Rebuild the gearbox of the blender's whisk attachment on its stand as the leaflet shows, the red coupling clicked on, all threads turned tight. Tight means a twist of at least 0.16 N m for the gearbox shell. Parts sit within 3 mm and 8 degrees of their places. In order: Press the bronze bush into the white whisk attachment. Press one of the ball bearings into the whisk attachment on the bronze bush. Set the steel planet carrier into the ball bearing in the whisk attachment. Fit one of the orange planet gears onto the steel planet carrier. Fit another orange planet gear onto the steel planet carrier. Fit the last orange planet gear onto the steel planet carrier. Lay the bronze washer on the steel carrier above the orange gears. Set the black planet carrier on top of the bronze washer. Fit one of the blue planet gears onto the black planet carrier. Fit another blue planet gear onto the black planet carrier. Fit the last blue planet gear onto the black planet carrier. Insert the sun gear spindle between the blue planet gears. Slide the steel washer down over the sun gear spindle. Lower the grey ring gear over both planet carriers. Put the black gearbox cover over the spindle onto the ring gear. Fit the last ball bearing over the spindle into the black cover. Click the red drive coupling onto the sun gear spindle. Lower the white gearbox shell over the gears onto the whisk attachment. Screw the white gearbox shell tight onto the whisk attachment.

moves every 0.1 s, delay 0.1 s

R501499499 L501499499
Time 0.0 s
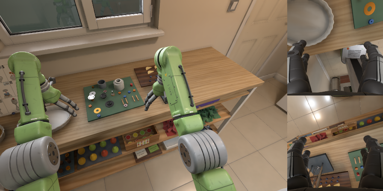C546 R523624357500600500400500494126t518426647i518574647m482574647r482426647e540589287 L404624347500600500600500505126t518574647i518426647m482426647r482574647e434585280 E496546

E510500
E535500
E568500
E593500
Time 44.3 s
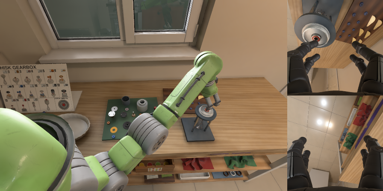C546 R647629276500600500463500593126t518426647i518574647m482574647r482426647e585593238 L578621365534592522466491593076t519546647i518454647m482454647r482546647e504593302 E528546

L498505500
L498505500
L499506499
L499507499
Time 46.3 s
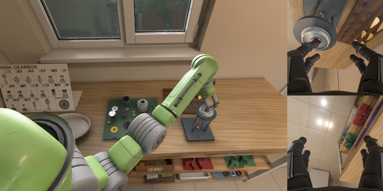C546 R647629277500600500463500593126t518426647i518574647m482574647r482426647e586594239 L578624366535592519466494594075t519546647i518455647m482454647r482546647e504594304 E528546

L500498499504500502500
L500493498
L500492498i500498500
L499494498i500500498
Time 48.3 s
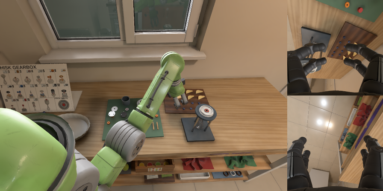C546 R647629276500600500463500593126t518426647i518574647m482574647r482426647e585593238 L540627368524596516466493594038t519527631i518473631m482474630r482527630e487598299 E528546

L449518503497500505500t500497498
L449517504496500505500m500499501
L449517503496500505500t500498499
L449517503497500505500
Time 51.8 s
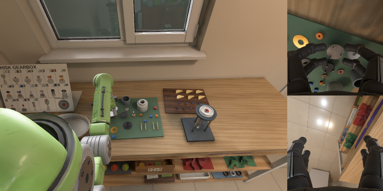C546 R647629276500600500463500593126t518426647i518574647m482574647r482426647e585593238 L454665375500600500466500594035t519525631i518475631m482475630r482525630e460615299 E528546

L500501499
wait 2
Lt500495500i500505500m500505500r500495500
hold
Li500505500m500505500r500495500
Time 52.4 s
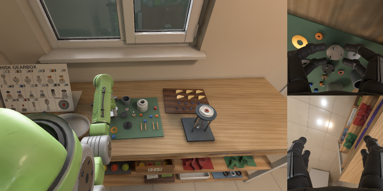C546 R647629276500600500463500593126t518426647i518574647m482574647r482426647e585593238 L454666375500600500466500594033t519524631i518475631m482476631r482524630e460615298 E528546

Lt500498500i500505500m500505500r500495500
Lt500498500i500505500m500505500r500495500
Lt500497500i500501500m500502500r500500501
Lt500500499i500503498m500503498r500497498
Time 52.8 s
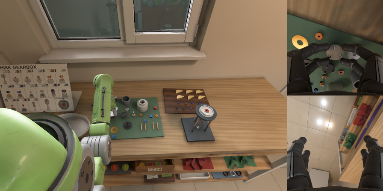C546 R647629276500600500463500593126t518426647i518574647m482574647r482426647e585593238 L454666375500600500466500594024t519520631i518481631m482481631r482519631e460615299 E528546

Lt500498497i500506496m500506496r500494496
Lt499496497i500509495m500509495r500491495
Li500508496m500508496
hold
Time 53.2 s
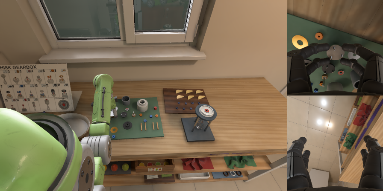C546 R647629276500600500463500593126t518426647i518574647m482574647r482426647e585593238 L454666375500600500466500594024t519521630i518481630m482482630r482520631e460615298 E528546

hold
L500493499
L501485499
L508477498
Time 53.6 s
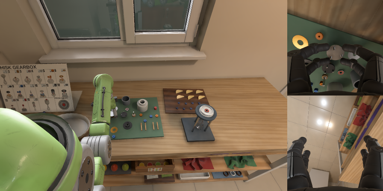C546 R647629276500600500463500593126t518426647i518574647m482574647r482426647e585593238 L454664374500600500466500594024t518521631i518481630m482481630r482520631e460614298 E528546

L517473496e506494502
L531474494e510495500
L543479492
L549481491
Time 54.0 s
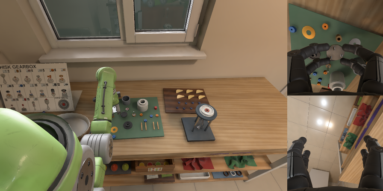C546 R647628276500600500463500593126t518426647i518574647m482574647r482426647e585593238 L462654373500600500466499594024t518521631i518481630m482481630r482520631e463611298 E528546

L549482491
L549482491
L549482491
L548482491e517489503
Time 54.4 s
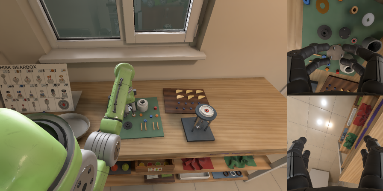C546 R647629276500600500463500593126t518426647i518574647m482574647r482426647e585593238 L486646369499600500466499594024t518521631i518481630m482481630r482520631e471604296 E528546

L548482491e518490505
L548482491500501499500
L548481491
L547482491
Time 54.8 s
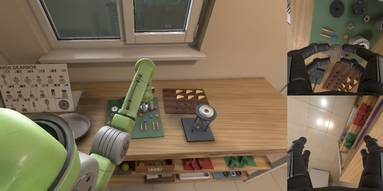C546 R647629276500600500463500593126t518426647i518574647m482574647r482426647e585594238 L508638365500600501467499594024t518521631i518481630m482481630r482520631e479598298 E528546

L547482491
L548481491
L548481491
L548482491
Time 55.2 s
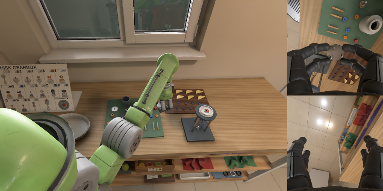C546 R647629276500600500463500593126t518426647i518574647m482574647r482426647e585594238 L527631362500600500467499594024t518521631i518481630m482481630r482520631e487592300 E528546

L548482491500501499500
L547483491
L548484491
L549487491i499508497m499508496r499490495e534488510
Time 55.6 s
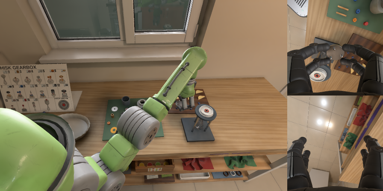C546 R647629276500600500463500593126t518426647i518574647m482574647r482426647e585594238 L551623357499600500468500595024t518521631i518481630m482481630r482520631e502581304 E528546

Re501499501 L549490491e535494509
Re501498501 L544496492e532496507
L537501493
L526504495
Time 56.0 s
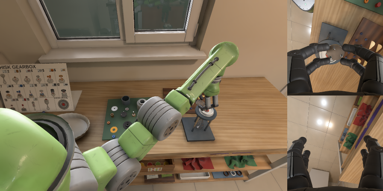C546 R647628276500600500463500593126t518426647i518574647m482574647r482426647e584592238 L570619354499600500468500595024t518521631i518481631m482481631r482520630e513577306 E528546

L515505497
L505504499
hold
L498499500
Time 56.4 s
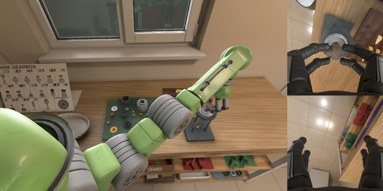C546 R646628276500600500463500593126t518426647i518574647m482574647r482426647e584592238 L578621353500600500468500595024t518521631i518481631m482481631r482520630e519577307 E528546

hold
hold
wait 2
Li499508497m499508496r499490495
Lt501495497i499508497m499508496r499490495
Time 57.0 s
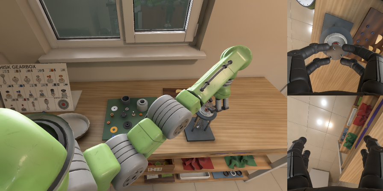C546 R646628276500600500463500593126t518426647i518574647m482574647r482426647e584592238 L579621353500600500468500595024t518521631i518481631m482481631r482520630e519577307 E528546

Li499508497m499508496r499490495
Li499508496m499508496r499490495
Li499508496m499508496r499490495
Li499509496m499508496r499490495
L497499499t499496499i499509496m499508497r499490496
Li499509496m499508497r499490496
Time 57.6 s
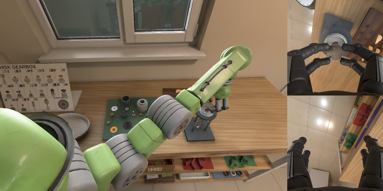C546 R646628276500600500463500593126t518426647i518574647m482574647r482426647e584592238 L579621353500600500468500595024t519520630i518481631m482482630r482519630e519577307 E528546

Li499509496m499508497r499490496
Lt500496498i499509496m499508496r499491495
Li499509496m499508496r499491495
Li499509496m499508496r499491495
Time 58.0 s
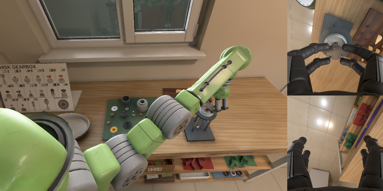C546 R646628276500600500463500593126t518426647i518574647m482574647r482426647e584592238 L578621353500600500468500595024t518521631i518481631m482482631r482519631e518577307 E528546

L498500499500501500500i499509495m499508496r499491495
L498502500500502500500i499509495m499508496r499491495
L499504500500502500500i499509495m499508496r499491495
L499504500i499509496m499507497r499490496
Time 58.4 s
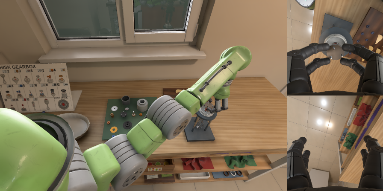C546 R646628276500600500463500593126t518426647i518574647m482574647r482426647e584592238 L578622353500600500470500595024t519521631i518481631m482482630r482519630e519578307 E528546

L498503499i499509496m499507497r499490496
L498504499i499509496m499507497r499491496
L498505499i499509495m499507496r499491495
L498507499i499509496m499508497r499491496
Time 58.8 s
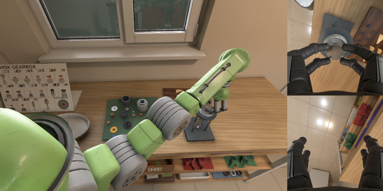C546 R646628276500600500463500593126t518426647i518574647m482574647r482426647e584592238 L578624353500600500470500595024t519521631i518481631m482482631r482519631e518579307 E528546

L498509500i498509496m498507497r499490496
L499507500i498509496m498507497r499490496
L499505499i498509496m498507496r498490495
L498503499i498509496m498507496r498491495
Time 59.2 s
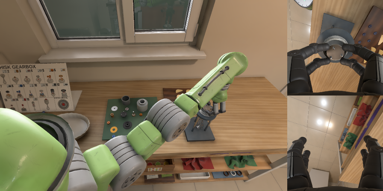C546 R646628276500600500463500593126t518426647i518574647m482574647r482426647e584592238 L578627353500600500470500595024t519521631i518481631m482482631r482519631e518582307 E528546

Li498509496m498507496r498490495
Li498509496m498507496r498490495
Li498509496m498507496r498490495
Li498509496m498507496r498490495
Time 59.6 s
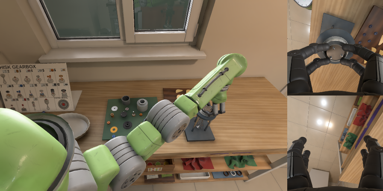C546 R646628276500600500463500593126t518426647i518574647m482574647r482426647e585592238 L578628353500600500470500595024t519521631i518481631m482482631r482519631e518582307 E528546

Li498509496m498507496r498490495
Lt500498499i499505498m499504498r499495498
Lt500501500i500501500m500501500r500499500
Li500499500m500499500r500501500
Lt500502500i500498500m500498500r500502500
Lt500503500i500497500m500497500r500503500
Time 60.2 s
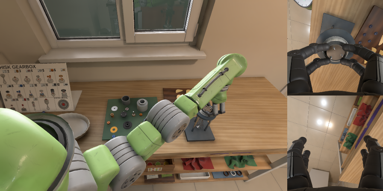C546 R646628276500600500463500593126t518426647i518574647m482574647r482426647e584592238 L578628353500600500470500595025t519522631i518480631m482482631r482520631e518582307 E528546

Lt500503500i500495500m500494500r500505500
hold
Lr500502500
hold
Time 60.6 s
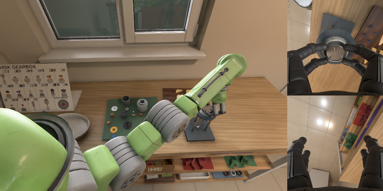C546 R646628276500600500463500593126t518426647i518574647m482574647r482426647e584592238 L578628353500600500470500595033t519525631i518476631m482476631r482524631e518582307 E528546

hold
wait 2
L494491498
L486485497500500499500
L472488496500500498500
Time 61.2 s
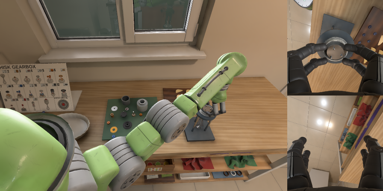C546 R646628276500600500463500593126t518426647i518574647m482574647r482426647e584592238 L576625352501600500470500595034t519525631i518475631m482475631r482524631e516581306 E528546

L458496495501499497500
L451506495501498497500
L450516497501498497500
L452524500501499496500
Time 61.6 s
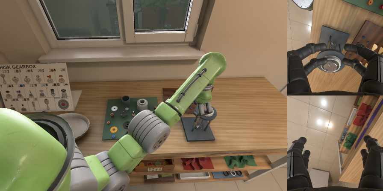C546 R646628276500600500463500593126t518426647i518574647m482574647r482426647e585592238 L557627351506600503468499595034t519525631i518475631m482475631r482524631e500591299 E528546

L455529504501499495500
L459532509501498495500
L462534514501498495500
L466535521502498495500
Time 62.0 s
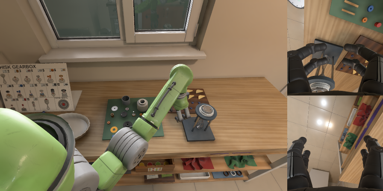C546 R647628276500600500463500593126t518426647i518574647m482574647r482426647e585592238 L542639354514599505466500594034t519525631i518475631m482475631r482524631e489602295 E528546

L471535526502498495500
L476534530502498495500
L479532533503498495500
L484530531503498497500
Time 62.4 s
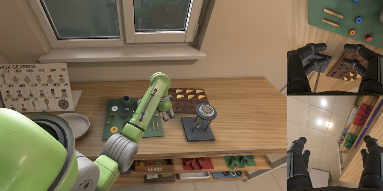C546 R647628276500600500463500593126t518426647i518574647m482574647r482426647e585592238 L529656369522597508463501593034t519525631i518475631m482475631r482524631e481615297 E528546

L489526526502499498500
L493521516
L497515506501499499500
L500507501
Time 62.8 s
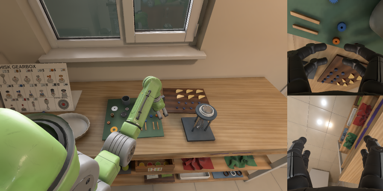C546 R647628276500600500463500593126t518426647i518574647m482574647r482426647e585592238 L526666376524597509462501593034t519525631i518475631m482475631r482524631e480618301 E528546

hold
hold
L499500499
hold
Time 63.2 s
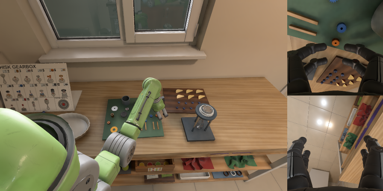C546 R647628276500600500463500593126t518426647i518574647m482574647r482426647e585592238 L526666377524597510462500592034t519525631i518475631m482475631r482524631e480618301 E528546

hold
hold
L500500499
hold
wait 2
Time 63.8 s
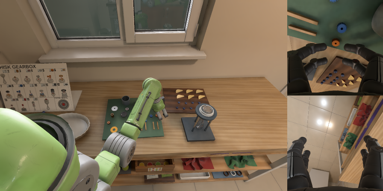C546 R647628276500600500463500593126t518426647i518574647m482574647r482426647e585592238 L526667376524597510462500592034t519525631i518475631m482475631r482524631e480618301 E528546

L500502500t500498500i500501500m500501500r500499500
L500506500t500496499i500505498m500504498r500496498
L500507500t500497500i500503500m500502500r500498500
L500506500t500499500i500502499m500501500r500498500
L500504499t500498499i500504498m500504499r500496499
